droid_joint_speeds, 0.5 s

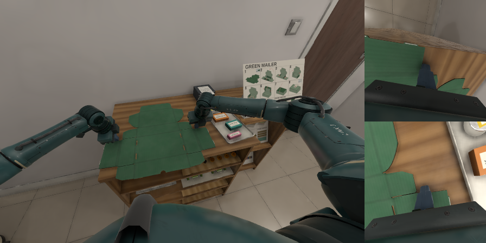R joints 74 41 -89 86 -116 67 -128, 573 -226 15, 32 -1 -95, -4 -100 -1, 0. L joints 65 34 -74 80 58 -73 133, 592 187 15, 31 -4 -95, 95 -4 32, 0. Torso joints 364. Base. Head -15 42. Camera 110 -22 498, 72 -19 -67, -26 -97 0

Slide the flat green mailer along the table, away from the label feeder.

[-0.03, 0.16, -0.03, 0.37, -0.09, 0.03, 0.15, 1.00, -0.13, 0.27, 0.02, 0.55, -0.11, -0.10, 0.33, 1.00, 0.000, 0.000, 0.000, 0.000, 0.00, 0.00]
